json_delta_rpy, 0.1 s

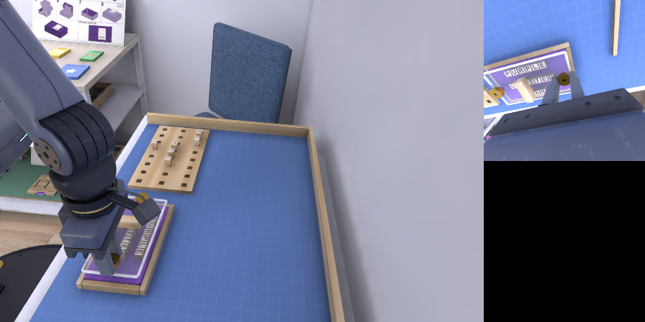R 481 -192 68, 0 1 -100, 4 -100 -1, 22. Base. Camera 689 -509 518, -4 80 -60, 100 8 5

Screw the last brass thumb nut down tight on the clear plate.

{"arm": {"grip": 0.29}}
